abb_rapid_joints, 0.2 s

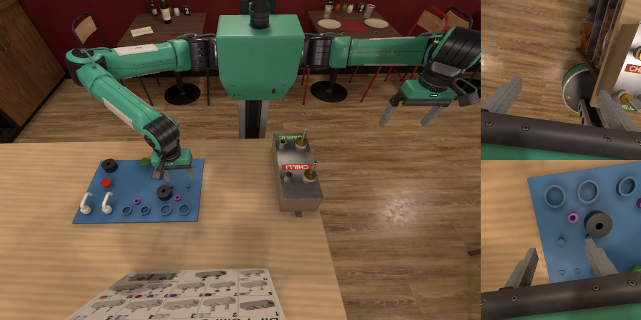R joints 109 52 -110 106 -80 82 -132, 567 -277 129, 0 0 -100, 7 -100 0, 69. L joints 118 67 -91 104 -72 111 -139, 501 400 317, 0 0 -100, 0 -100 0, 110. Torso joints 604. Base. Camera 987 -64 758, -62 -1 -79, -1 100 -1
T_ROB_R: MoveAbsJ [109.1,52.0,-109.7,106.3,-80.2,82.3,-132.4], vmax, fine, tool0;
T_ROB_R: g_MoveTo 69.2;
T_ROB_L: MoveAbsJ [118.3,66.8,-90.8,104.3,-72.2,111.2,-139.1], vmax, fine, tool0;
T_ROB_L: g_MoveTo 110.0;
Set_torso [603.7];
Set_base [0.0,0.0,0.0];

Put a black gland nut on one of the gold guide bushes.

T_ROB_R: MoveAbsJ [107.1,56.7,-110.3,105.4,-82.7,81.6,-142.8], vmax, fine, tool0;
T_ROB_L: MoveAbsJ [118.3,66.7,-90.8,104.3,-72.2,111.2,-139.1], vmax, fine, tool0;
Set_base [0.2,0.0,0.0];
